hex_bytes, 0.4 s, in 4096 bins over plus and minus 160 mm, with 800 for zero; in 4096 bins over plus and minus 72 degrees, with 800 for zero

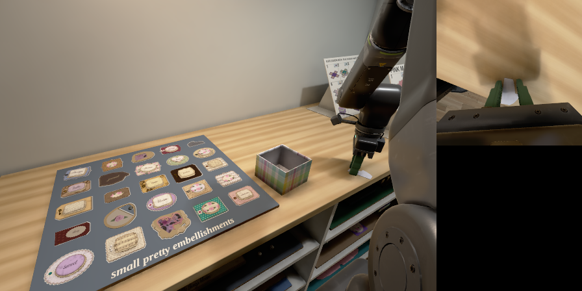R 421 391 538, -1 100 0, 50 0 87, 28. Base. Camera 403, -1 49 87, 100 1 0

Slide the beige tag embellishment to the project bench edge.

7A77FF800800800800BEE800800800
